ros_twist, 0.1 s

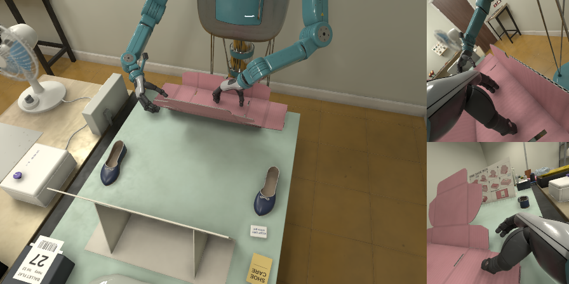R 512 -228 32, 2 86 -50, 100 -2 0, 68, tips 15 5 124, 21 88 125, 4 88 125. L 424 40 17, -1 -2 -100, 3 100 -2, 85, tips 15 4 124, 21 -96 125, 4 -96 125. Base. Camera 1296 244 850, -60 -19 -78, -28 96 -3

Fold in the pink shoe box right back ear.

right_twist: {linear: {x: 0.008, y: 0.070, z: -0.011}, angular: {x: 0.00, y: 0.00, z: 0.00}}
right_gripper: {position: 0.068}
right_thumb: {thumb_x: 0.000, thumb_y: 0.000, thumb_z: 0.000}
right_index: {index_x: 0.000, index_y: 0.000, index_z: 0.000}
right_middle: {middle_x: 0.000, middle_y: 0.000, middle_z: 0.000}
left_twist: {linear: {x: 0.000, y: 0.000, z: 0.000}, angular: {x: 0.00, y: 0.00, z: 0.00}}
left_gripper: {position: 0.085}
left_thumb: {thumb_x: 0.003, thumb_y: -0.013, thumb_z: 0.006}
left_index: {index_x: 0.000, index_y: 0.000, index_z: 0.000}
left_middle: {middle_x: 0.000, middle_y: 0.000, middle_z: 0.000}
cmd_vel: {linear: {x: 0.000, y: 0.000}, angular: {z: 0.00}}
